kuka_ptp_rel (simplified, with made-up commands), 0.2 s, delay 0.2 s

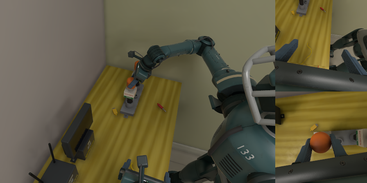R joints 83 85 -76 121 -105 76 42, 441 -388 1051, 45 -5 -89, -10 -100 0, 44. L joints 61 42 -39 112 -67 87 -39, 375 79 1131, -19 -74 -65, -96 27 -2, 110. Torso joints 425. Base. Camera 446 324 1719, -4 -70 -71, -100 -3 8

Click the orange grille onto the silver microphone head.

R: PTP_REL {A1 0.59, A2 0.03, A3 0.66, A4 0.25, A5 0.46, A6 0.97, A7 -0.01}
R: GRIP(39.7)
L: PTP_REL {A1 -0.04, A2 0.14, A3 0.11, A4 0.19, A5 0.09, A6 -0.03, A7 0.04}
